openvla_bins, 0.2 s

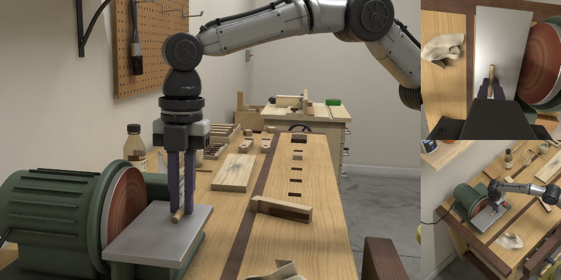R -45 103 682, -1 98 21, -98 -6 20, 11. Camera 358, 1 -98 -21

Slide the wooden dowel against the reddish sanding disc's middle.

127 122 126 128 128 128 26
